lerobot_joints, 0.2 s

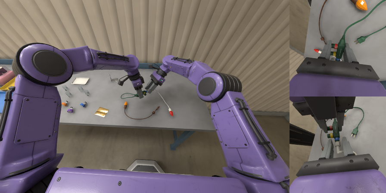R joints 111 -5 20 46 54 -100 110, 572 3 115, -39 57 -72, 90 38 -19, 31. L joints 127 5 31 77 8 -74 -22, 536 56 105, -19 -23 -95, 89 36 -27, 39. Torso joints 732. Camera 127 4 592, 63 3 -78, 5 -100 0
{"right_j1.pos": 110.7, "right_j2.pos": -4.9, "right_j3.pos": 19.8, "right_j4.pos": 46.0, "right_j5.pos": 54.4, "right_j6.pos": -100.0, "right_j7.pos": 109.6, "right_grip.pos": 33, "left_j1.pos": 127.3, "left_j2.pos": 5.2, "left_j3.pos": 30.7, "left_j4.pos": 77.4, "left_j5.pos": 8.5, "left_j6.pos": -74.0, "left_j7.pos": -22.3, "left_grip.pos": 42, "t1.pos": 732.2}

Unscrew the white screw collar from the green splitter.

{"right_j1.pos": 106.2, "right_j2.pos": -5.9, "right_j3.pos": 21.0, "right_j4.pos": 38.3, "right_j5.pos": 56.2, "right_j6.pos": -108.5, "right_j7.pos": 119.3, "right_grip.pos": 33, "left_j1.pos": 127.4, "left_j2.pos": 5.2, "left_j3.pos": 30.8, "left_j4.pos": 77.6, "left_j5.pos": 8.5, "left_j6.pos": -73.9, "left_j7.pos": -22.3, "left_grip.pos": 31, "t1.pos": 732.3}
